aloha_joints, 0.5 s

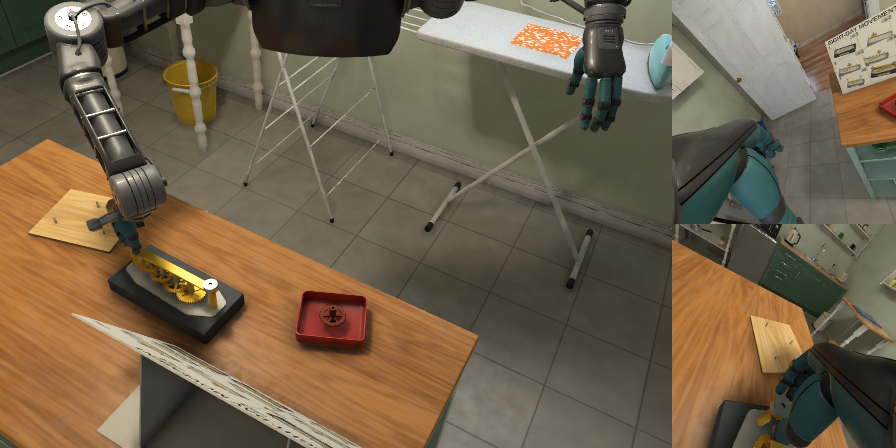R joints 85 44 -106 79 -91 107 -1, 505 -355 103, 0 0 -100, -79 -61 0, 31, tips 15 24 124, 24 69 125, 6 70 125, -10 41 66. L joints 55 121 -44 128 103 -55 17, 381 467 377, 0 0 -100, -100 0 0, 96, tips 15 12 123, 21 -106 124, 4 -106 125, -13 -107 122. Torso joints 496. Base. Camera 1291 45 906, -73 0 -68, -3 100 3
[0.965, 2.118, -0.769, 2.226, 1.798, -0.966, 0.288, 1.00, 0.015, 0.012, 0.123, 0.021, -0.106, 0.124, 0.004, -0.106, 0.125, -0.013, -0.107, 0.122, 1.479, 0.763, -1.847, 1.384, -1.587, 1.868, -0.025, 0.32, 0.015, 0.024, 0.124, 0.024, 0.069, 0.125, 0.006, 0.070, 0.125, -0.010, 0.041, 0.066, 0.496, 0.000, 0.000, 0.000]

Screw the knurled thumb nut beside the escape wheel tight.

[0.965, 2.118, -0.768, 2.226, 1.798, -0.966, 0.289, 1.00, 0.015, 0.012, 0.123, 0.021, -0.106, 0.124, 0.004, -0.106, 0.125, -0.013, -0.107, 0.122, 1.615, 0.935, -2.038, 1.846, -2.121, 1.616, -0.735, 0.33, 0.016, 0.024, 0.124, 0.024, 0.069, 0.125, 0.006, 0.071, 0.125, -0.010, 0.040, 0.065, 0.496, 0.000, 0.000, 0.000]
